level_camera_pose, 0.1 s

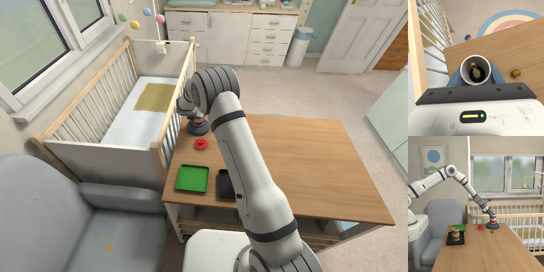R -32 681 754, 22 75 62, 94 0 -34, 57. Base. Head 4 49. Camera 787, 0 75 66, 100 0 0
R492670439522575562594500466057 B500500500 E500500

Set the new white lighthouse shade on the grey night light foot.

R492671439522576561594500466053
